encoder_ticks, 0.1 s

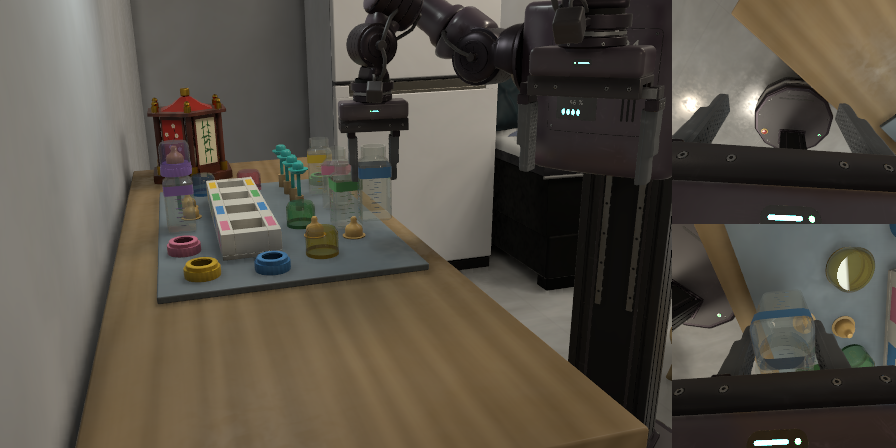R joints 2 123 11 139 -70 30 104, 319 -302 137, 0 0 -100, 69 -72 0, 54. L joints 140 17 -125 90 -75 47 154, 501 104 230, 0 0 -100, 0 -100 0, 110. Torso joints 574. Base. Camera 1180 332 384, -73 -61 -30, -63 77 -3
2074,3452,2174,3634,1250,2395,3231,54,3637,2244,628,3072,1200,2579,3803,110,574,0,0,2048

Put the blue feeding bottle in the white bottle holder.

2122,3492,2094,3573,1256,2422,3118,48,3640,2243,627,3069,1198,2582,3800,110,571,0,0,2048
